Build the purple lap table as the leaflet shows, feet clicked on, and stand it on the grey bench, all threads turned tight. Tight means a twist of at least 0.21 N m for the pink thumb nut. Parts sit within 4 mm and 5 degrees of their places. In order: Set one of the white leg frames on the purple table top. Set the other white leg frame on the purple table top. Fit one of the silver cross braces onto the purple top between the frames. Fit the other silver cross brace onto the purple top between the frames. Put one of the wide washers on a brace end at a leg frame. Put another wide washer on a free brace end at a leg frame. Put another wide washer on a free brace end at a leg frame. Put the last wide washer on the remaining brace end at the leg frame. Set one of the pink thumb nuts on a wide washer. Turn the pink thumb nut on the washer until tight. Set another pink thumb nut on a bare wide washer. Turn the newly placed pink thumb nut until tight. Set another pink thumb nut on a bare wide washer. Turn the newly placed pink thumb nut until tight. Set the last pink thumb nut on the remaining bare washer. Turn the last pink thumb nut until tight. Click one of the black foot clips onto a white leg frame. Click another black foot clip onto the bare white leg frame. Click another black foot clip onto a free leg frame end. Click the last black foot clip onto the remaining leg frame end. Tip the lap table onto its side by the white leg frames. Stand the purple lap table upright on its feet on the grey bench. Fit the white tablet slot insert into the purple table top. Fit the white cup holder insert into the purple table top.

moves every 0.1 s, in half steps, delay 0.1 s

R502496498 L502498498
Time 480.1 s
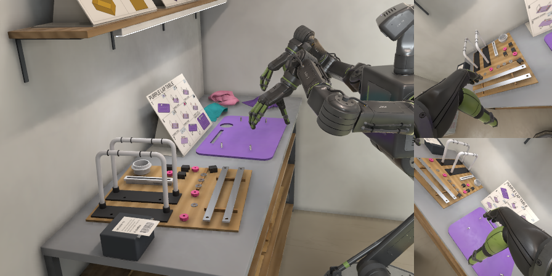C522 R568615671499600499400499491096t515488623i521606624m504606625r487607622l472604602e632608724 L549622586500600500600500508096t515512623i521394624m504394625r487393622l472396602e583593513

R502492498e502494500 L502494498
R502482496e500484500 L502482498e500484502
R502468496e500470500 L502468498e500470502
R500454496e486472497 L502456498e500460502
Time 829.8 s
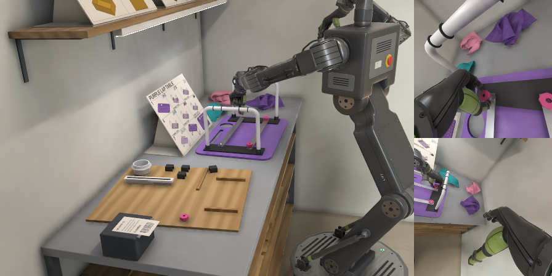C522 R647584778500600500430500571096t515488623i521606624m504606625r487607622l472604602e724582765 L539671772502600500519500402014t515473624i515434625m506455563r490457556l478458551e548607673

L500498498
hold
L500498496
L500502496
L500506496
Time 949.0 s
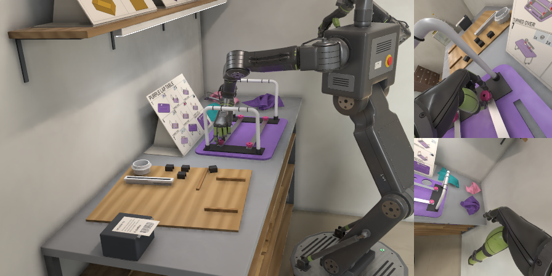C522 R647584778500600500430500571096t515488623i521606624m504606625r487607622l472604602e724582765 L509676689500600500532499595008t504469624i525438626m507455569r490458562l479460556e528586650

Lt503483498
Lt497498500i504501500
Lt495501500i505499500
Lt497502500i504497500
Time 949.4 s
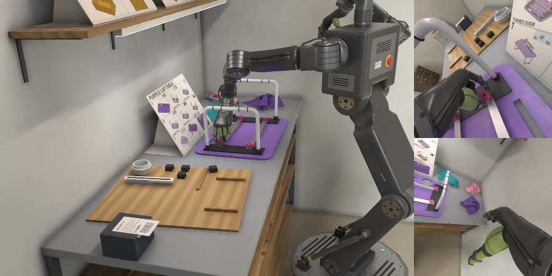C522 R647584778500600500430500571096t515488623i521606624m504606625r487607622l472604602e724582765 L510676689500600500532500595005t499467625i530440626m507455569r490458562l479460556e528586650

Lt502505500i498494500
Lt509508500i491492500
Lt515508500i486493500
Lt514505499i487497499
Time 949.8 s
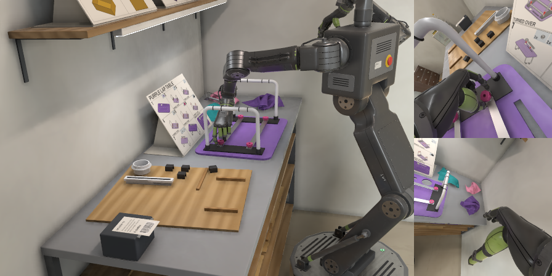C522 R647584778500600500430500571096t515488623i521606624m504606625r487607622l472604602e724582765 L509676688500600500532500595016t506474625i523432626m507455569r490458562l479460556e528586650

Lt509498499i492503499
Lt504490498i498510498
Lt502485497i501515497
Lt498486497i502514497
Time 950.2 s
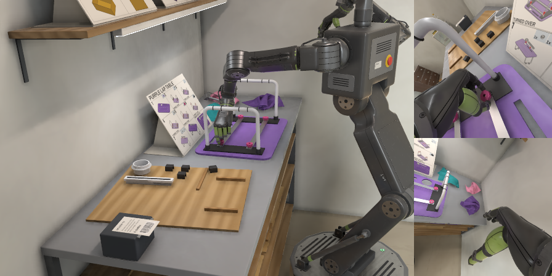C522 R647584778500600500430500571096t515488623i521606624m504606625r487607622l472604602e724582765 L509676689500600500532500595013t515473624i516434625m507455569r490458562l479460556e528586650

Li502514497
Lt497486497i503514497
Lt497485497i504514496
Lt497484497i505515496
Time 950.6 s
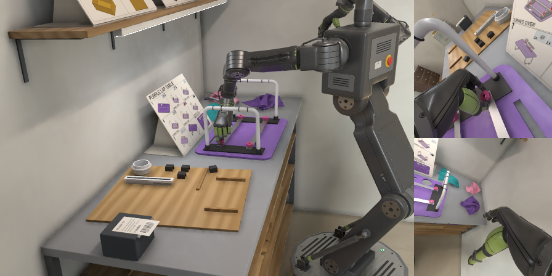C522 R647584778500600500430500571096t515488623i521606624m504606625r487607622l472604602e724582765 L509676689500600500532500595012t511472624i518435626m507455569r490458562l479460556e528586650

Lt497483497
Lt499482497i503516496
Lt500482497
Li499516495
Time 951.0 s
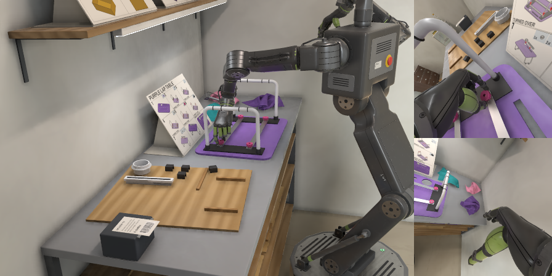C522 R647584778500600500430500571096t515488623i521606624m504606625r487607622l472604602e724582765 L509676689500600500532500595007t503469624i527439626m507455569r490458562l479460556e528586650

Lt497497500i503502500
Lt496500500i504499500
Lt496501500i504498500
Lt500503500i501496500
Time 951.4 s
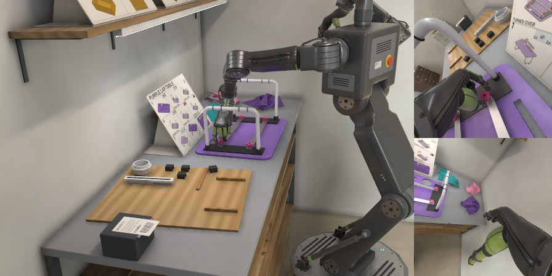C522 R647584778500600500430500571096t515488623i521606624m504606625r487607622l472604602e724582765 L510676689500600500532500595006t498468624i531439626m507455569r490458562l479460556e528586650

Lt507507500i494493500
Lt513508500i487492500
Lt515507500i485494500
Lt511501499i490500499
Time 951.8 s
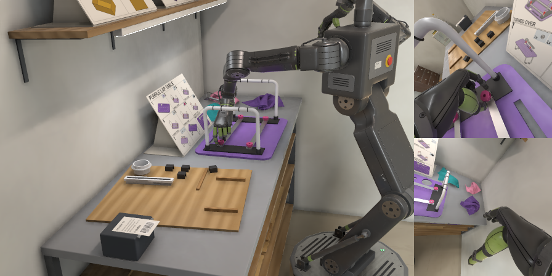C522 R647584778500600500430500571096t515488623i521606624m504606625r487607622l472604602e724582765 L509676688500600500532500595018t510475625i520431626m507455569r490458562l479460556e528586650

Lt506493498i496508498
Lt502486497i500514497
Lt501485497i501515497
Lt498486497i502514497
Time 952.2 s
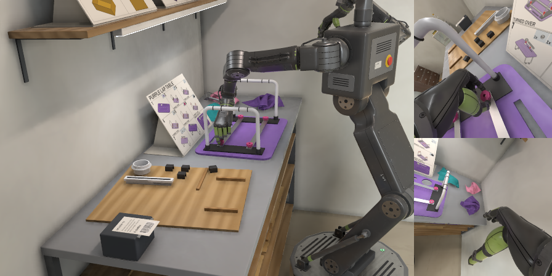C522 R647584778500600500430500571096t515488623i521606624m504606625r487607622l472604602e724582765 L509676689500600500532500595013t514473624i515435625m507455569r490458562l479460556e528586650

Lt498486497i503514496
Lt497485497i504514496
Lt497484497i505515496
Lt497483497
Lt498483497i504516496
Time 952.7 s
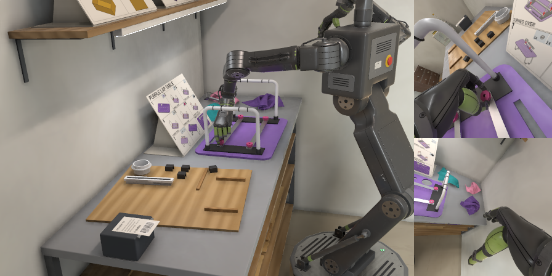C522 R647584778500600500430500571096t515488623i521606624m504606625r487607622l472604602e724582765 L509676689500600500532500595012t509472624i521435626m507455569r490458562l479460556e528586650

Lt499482497
Lt501482497i500516495
Li498515495
Lt496498500i503501500
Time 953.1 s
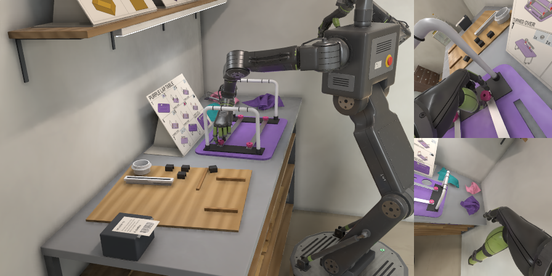C522 R647584778500600500430500571096t515488623i521606624m504606625r487607622l472604602e724582765 L509676689500600500532499595006t502468624i528439626m507455569r490458562l479460556e528586650

Lt495501500i504498500
Lt497503500i502497500
Lt504506500i497494500
Lt511508500i490492500
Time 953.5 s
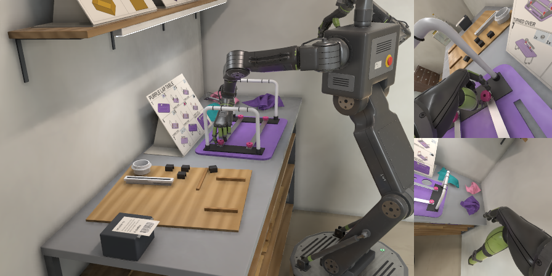C522 R647584778500600500430500571096t515488623i521606624m504606625r487607622l472604602e724582765 L509676688500600500532500595007t497469624i531438625m507455569r490458562l479460556e528586650

Lt516507500i486493500
Lt513503500i488497500
Lt508496499i493504499
Lt503489498i498512498
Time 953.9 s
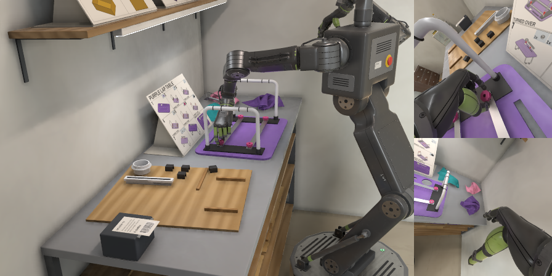C522 R647584778500600500430500571096t515488623i521606624m504606625r487607622l472604602e724582765 L509676688500600500532500595018t513476624i517431626m507455569r490458562l479460556e528586650

Lt502485497i501516497
Lt498485497i502515497
Li503514496
Lt498485497i504514496
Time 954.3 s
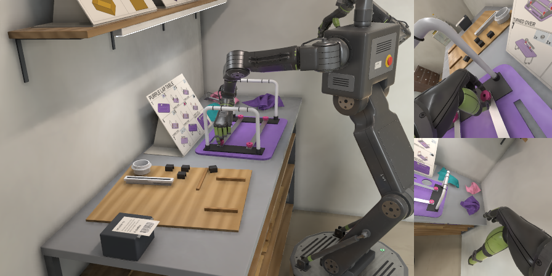C522 R647584778500600500430500571096t515488623i521606624m504606625r487607622l472604602e724582765 L509676689500600500532500595013t513473624i515434626m507455569r490458562l479460556e528586650

Lt497485496i504515495
L500500498t497483496i504515495
Lt498482497i504516496
Lt499482497
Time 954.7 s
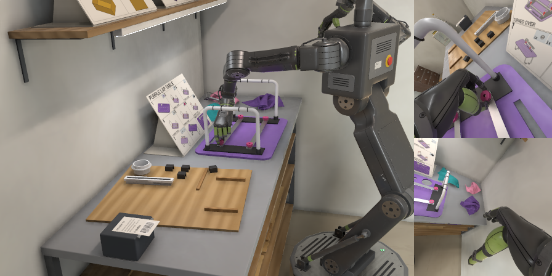C522 R647584778500600500430500571096t515488623i521606624m504606625r487607622l472604602e724582765 L509676689500600500532500595012t508472624i521436626m507455569r490458562l479460556e528586650

Lt501481497i502516496
Lt502482497i499516495
Lt496497500i503503500
Lt496500500i504499500
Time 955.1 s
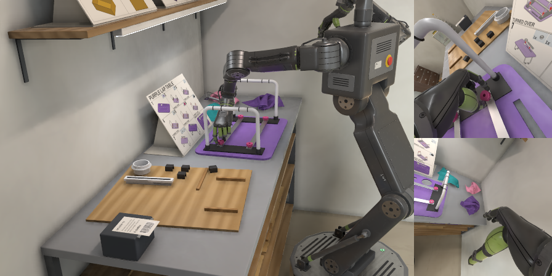C522 R647584778500600500430500571096t515488623i521606624m504606625r487607622l472604602e724582765 L509676689500600500532499595005t501467624i529440626m507455569r490458562l479460556e528586651

Lt497502500i504498500
Lt501504500i500495500
Lt508507500i493493500
Lt514508500i486492500
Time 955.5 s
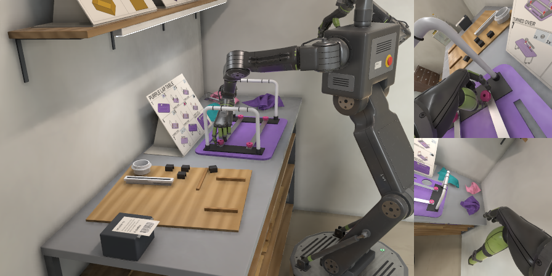C522 R647584778500600500430500571096t515488623i521606624m504606625r487607622l472604602e724582765 L509677688500600500532500595010t499470624i531437626m507455569r490458562l479460556e528586650

Lt514506500i485495500
Lt510499499i491501499
Lt505491498i497509498
Lt502485497i500515497
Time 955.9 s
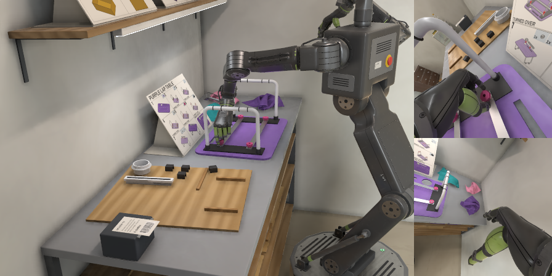C522 R647584778500600500430500571096t515488623i521606624m504606625r487607622l472604602e724582765 L509677689500600500532500595017t514475624i516432625m507455569r490458562l479460556e528586650

Lt499485497i502516497
Lt498486497
Lt497485497i503515496
Li504515495
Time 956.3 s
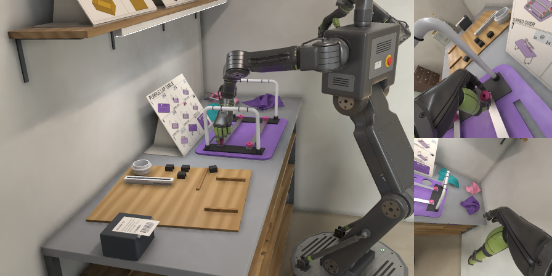C522 R647584778500600500430500571096t515488623i521606624m504606625r487607622l472604602e724582765 L509676689500600500532500595014t514473624i516434626m507455569r490458562l479460556e528586650

Lt497483496i505515495
Lt497482496i505516495
Lt498482497i503516496
Lt500482498i501516496
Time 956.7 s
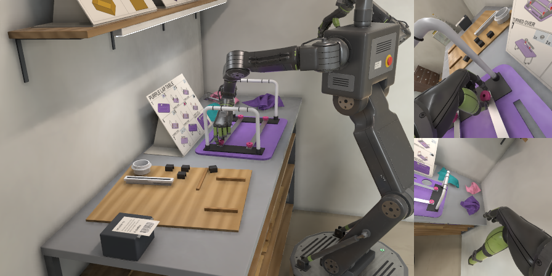C522 R647584778500600500430500571096t515488623i521606624m504606625r487607622l472604602e724582765 L509676689500600500532500595010t507471624i524436626m507455569r490458562l479460556e528586650

Lt502482498i499516496
Lt496497500i502503500
Lt496500500i503500500
Lt496502500i504498500
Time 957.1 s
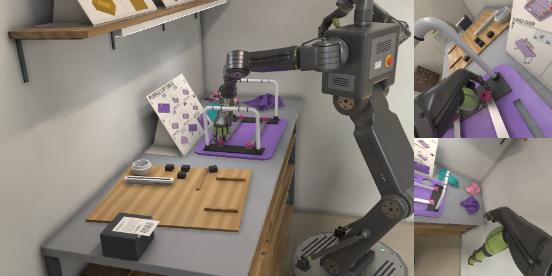C522 R647584778500600500430500571096t515488623i521606624m504606625r487607622l472604602e724582765 L509676689500600500532500595005t500467625i530440626m507455569r490458562l479460556e528586650

Lt499503500i501496500
Lt505506500i495493500
Lt512508500i488492500
Lt515507500i485494500
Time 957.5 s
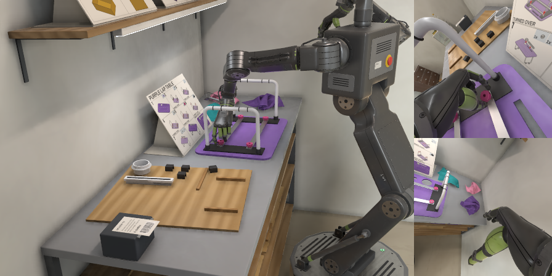C522 R647584778500600500430500571096t515488623i521606624m504606625r487607622l472604602e724582765 L509676688500600500532500595011t501471625i529435626m507455569r490458562l479460556e528586650

Lt512503499i489499499
Lt507495498i495506498
Lt503487497i499513497
Lt502485497i501515497
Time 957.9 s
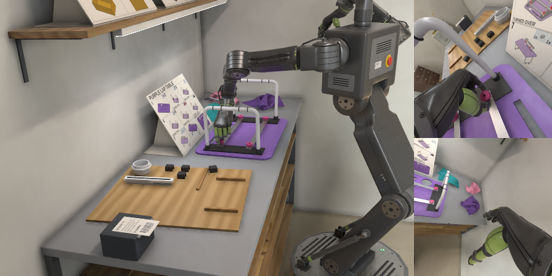C522 R647584778500600500430500571096t515488623i521606624m504606625r487607622l472604602e724582765 L509677689500600500532500595015t515474624i516433625m507455569r490458562l479460556e528586650

Lt498486497i502514497
Li503514497
Lt497486497i504514496
Lt497485497i505515496
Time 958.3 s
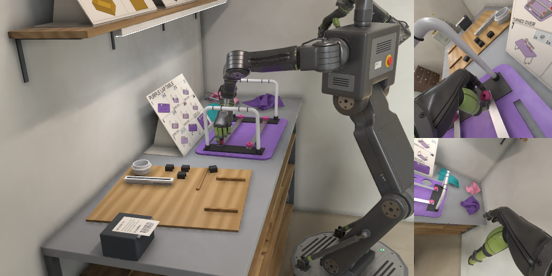C522 R647584778500600500430500571096t515488623i521606624m504606625r487607622l472604602e724582765 L509676689500600500532500595013t513472624i516435626m507455569r490458562l479460556e528586650

Lt497484497
Lt498483497i504516496
Lt500483498i502516496
Lt501483498
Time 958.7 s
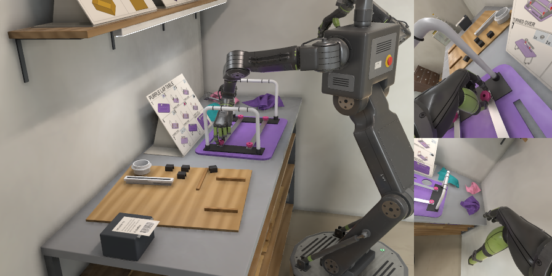C522 R647584778500600500430500571096t515488623i521606624m504606625r487607622l472604602e724582765 L509676689500600500532500595008t505470624i525438626m507455569r490458562l479460556e528586650

Lt503483498i498515496
L500500496t496498500i503501500
Lt495501500i504498500
Lt497503500i503496500
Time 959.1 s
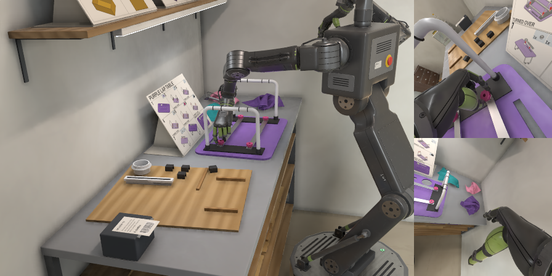C522 R647584778500600500430500571096t515488623i521606624m504606625r487607622l472604602e724582765 L509676689500600500532499595004t499467625i530441626m507455569r490458562l479460556e528586650

Lt502506500i498494500
Lt509508500i491492500
Lt515508500i486493500
Lt514504499i487496499
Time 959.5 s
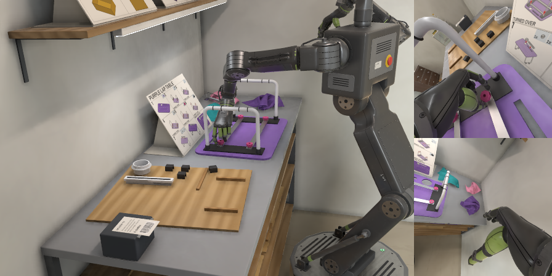C522 R647584778500600500430500571096t515488623i521606624m504606625r487607622l472604602e724582765 L509677688500600500532500595014t503473625i526433626m507455569r490458562l479460556e528586650

Lt509498499i492503499
Lt504490498i498511498
Lt502485497i501515497
Lt499486497i502514497
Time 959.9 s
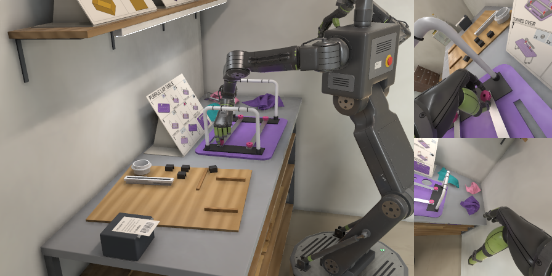C522 R647584778500600500430500571096t515488623i521606624m504606625r487607622l472604602e724582765 L509677689500600500532500595013t514473624i515434625m507455569r490458562l479460556e528586650

Lt498487497
Lt497486497i503514497
Lt497485497i504514496
Lt497484497i505515496
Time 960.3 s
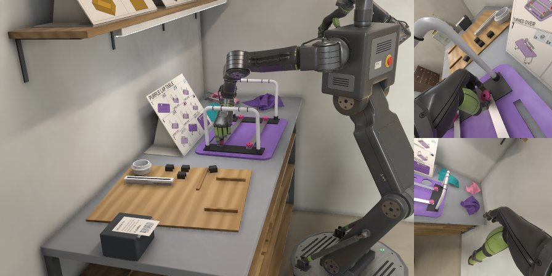C522 R647584778500600500430500571096t515488623i521606624m504606625r487607622l472604602e724582765 L509676689500600500532500595012t512472624i517435626m507455569r490458562l479460556e528586650

Lt498483497i505515496
Lt499483497i503516496
Lt500482497i501516495
Li499516495
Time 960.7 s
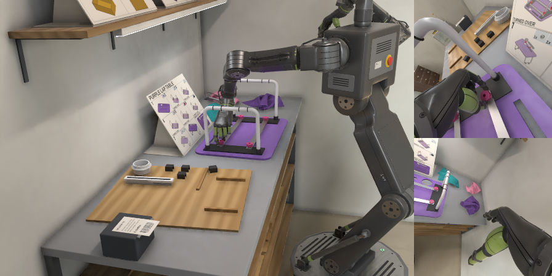C522 R647584778500600500430500571096t515488623i521606624m504606625r487607622l472604602e724582765 L509676689500600500532500595008t504469624i526438626m507455569r490458562l479460556e528586650

Lt497497500i503503500
Lt496500500i504499500
Lt496502500i504497500
Lt500504500i501495500
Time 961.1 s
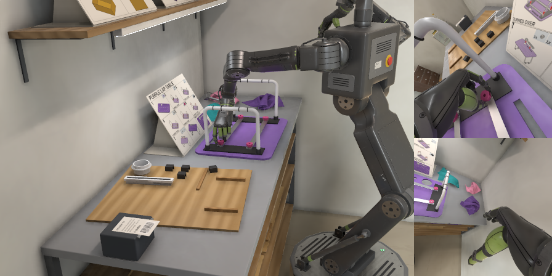C522 R647584778500600500430500571096t515488623i521606624m504606625r487607622l472604602e724582765 L509676689500600500532500595005t499468624i531440626m507455569r490458562l479460556e528586650

Lt507507500i494493500
Lt513508500i487492500
Lt515506500i485494500
Lt511501499i490500499
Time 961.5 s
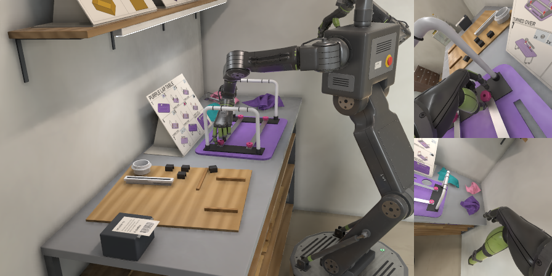C522 R647584778500600500430500571096t515488623i521606624m504606625r487607622l472604602e724582765 L509677689500600500532500595017t507475624i523431626m507455569r490458562l479460556e528586650

Lt506493499i496508499
Lt503486497i500515497
Lt501485497i501515497
Lt498486497i502514497
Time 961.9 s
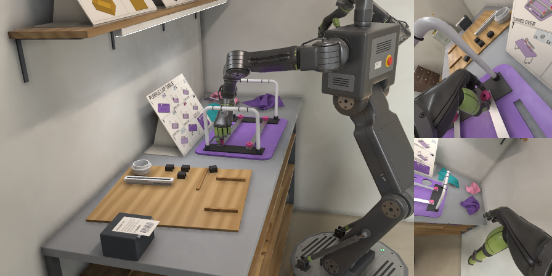C522 R647584778500600500430500571096t515488623i521606624m504606625r487607622l472604602e724582765 L509677689500600500532500595013t515473624i516434625m507455569r490458562l479460556e528586650

Li503514496
Lt497485497i504514496
Lt497484497i505515496
Lt497483497
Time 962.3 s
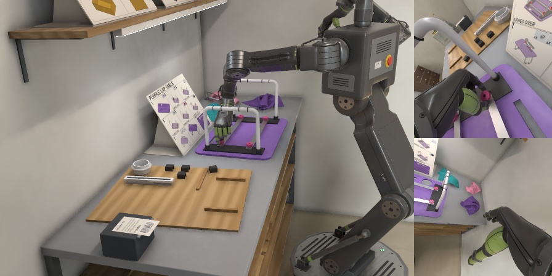C522 R647584778500600500430500571096t515488623i521606624m504606625r487607622l472604602e724582765 L509676689500600500532500595012t511473624i518435626m507455569r490458562l479460556e528586650

Lt498482497i503516496
Lt499482497i501516495
Lt501482497i500516495
Li498515495
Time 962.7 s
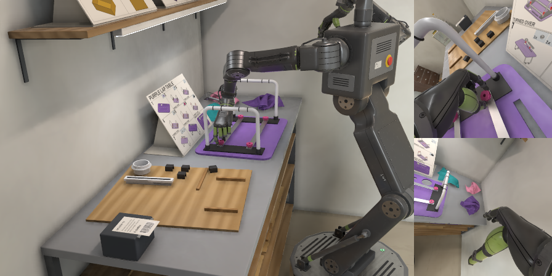C522 R647584778500600500430500571096t515488623i521606624m504606625r487607622l472604602e724582765 L509676689500600500532499595007t503469625i526438626m507455569r490458562l479460556e528586650

Lt496498500i503501500
Lt496501500i505498500
Lt498503500i503497500
Lt504506500i497494500
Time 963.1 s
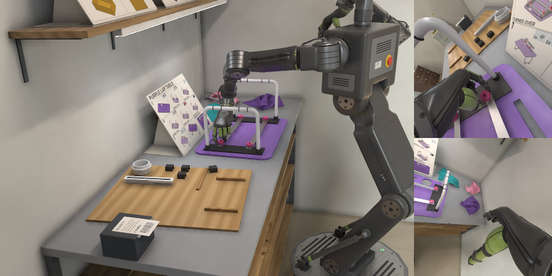C522 R647584778500600500430500571096t515488623i521606624m504606625r487607622l472604602e724582765 L509676689500600500532500595006t498468624i531439626m507455569r490458562l479460556e528586650

Lt511508500i490492500
Lt515507500i485493500
Lt513503500i488497500
Lt507496499i493505499
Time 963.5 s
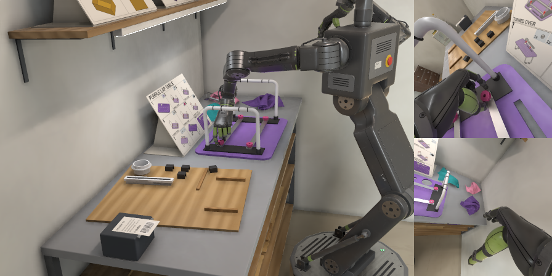C522 R647584778500600500430500571096t515488623i521606624m504606625r487607622l472604602e724582765 L509677688500600500532500595018t510476625i520431626m507455569r490458562l479460556e528586650

Lt503488498i498512498
Lt502484497i501516497
Lt498486497i502515497
Lt498486496i503514496
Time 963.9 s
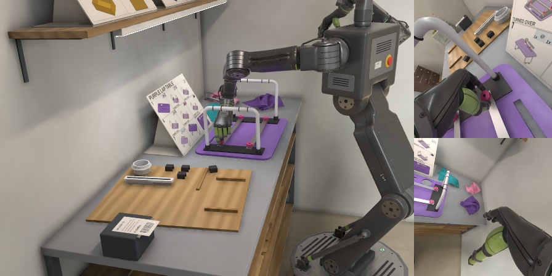C522 R647584778500600500430500571096t515488623i521606624m504606625r487607622l472604602e724582765 L509677689500600500532500595013t514473624i515434626m507455569r490458562l479460556e528586650

Lt498486496i504514495
Lt497485496i504515495
Lt497484497i505515496
Lt497483497i504516496
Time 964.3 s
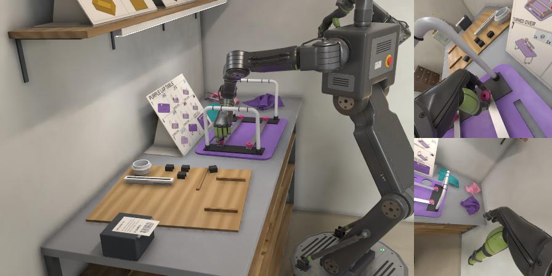C522 R647584778500600500430500571096t515488623i521606624m504606625r487607622l472604602e724582765 L509677689500600500532500595013t510473624i519435625m507455569r490458562l479460556e528586650

Lt498482497i503516496
Lt500482498i500516496
Lt502482498i498516496
Lt497497500i503502500
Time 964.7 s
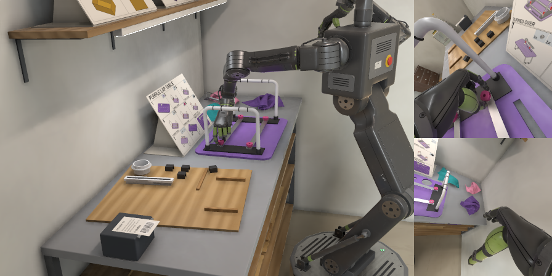C522 R647584778500600500430500571096t515488623i521606624m504606625r487607622l472604602e724582765 L509676689500600500532499595007t502469625i527439626m507455569r490458562l479460556e528586650

Lt496500499i505499499
Lt496501499i504498499
Lt500504500i499495500
Lt508507500i492492500
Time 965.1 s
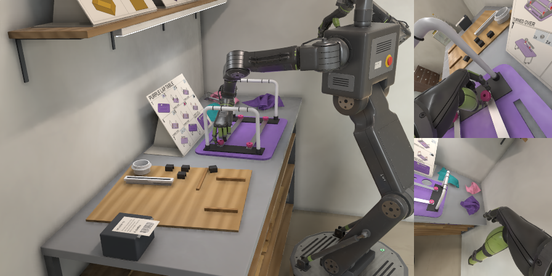C522 R647584778500600500430500571096t515488623i521606624m504606625r487607622l472604602e724582765 L510676689500600500532500595007t497469624i532439625m507455569r490458562l479460556e528586650

Lt514508500i486492500
Lt515506500i486495500
Lt510500499i491502499
Lt505491498i497510498
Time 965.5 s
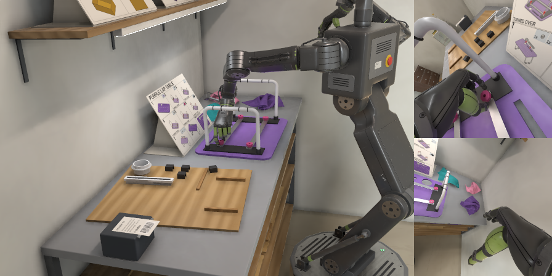C522 R647584778500600500430500571096t515488623i521606624m504606625r487607622l472604602e724582765 L509677688500600500532500595019t512476624i517430626m507455569r490458562l479460556e528586650

Lt502485497i501515497
Lt498485497i502515497
hold
Lt498485497i503515496
Lt497484497i504515496
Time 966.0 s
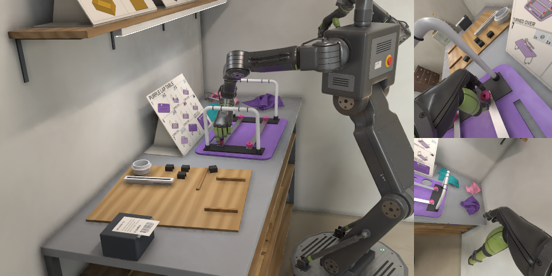C522 R647584778500600500430500571096t515488623i521606624m504606625r487607622l472604602e724582765 L509676689500600500532500595014t513473624i516434626m507455569r490458562l479460556e528586650

Li505516496
Lt497483497i505516496
Lt498482497i503517496
Lt500482497i501517495
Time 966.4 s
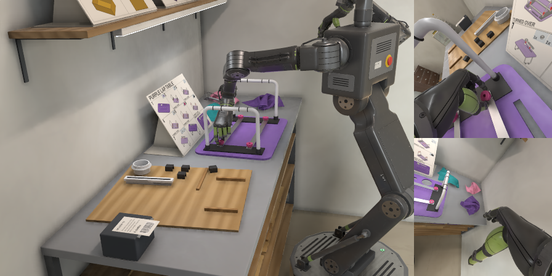C522 R647584778500600500430500571096t515488623i521606624m504606625r487607622l472604602e724582765 L509676689500600500532500595011t507471624i524436626m507455569r490458562l479460556e528586650

Lt502482497
Lt497496500i503503500
Lt496500500i503500500
L500500496t496501500i505498500
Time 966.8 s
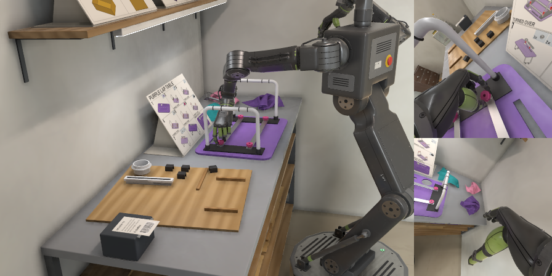C522 R647584778500600500430500571096t515488623i521606624m504606625r487607622l472604602e724582765 L509676689500600500532500595005t500467624i529440626m507455569r490458562l479460556e528586650

Lt498503500i501497500
Lt505506500i495494500
Lt512508500i488492500
Lt516507500i486494500
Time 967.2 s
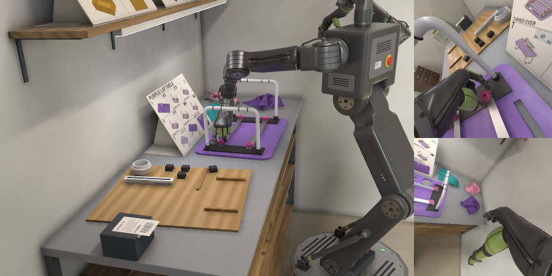C522 R647584778500600500430500571096t515488623i521606624m504606625r487607622l472604602e724582765 L509677688500600500532500595011t501471625i528435626m507455569r490458562l479460556e528586650

Lt512503499i489498499
Lt507495499i495506499
Lt503487497i499513497
Lt502484497i501515497
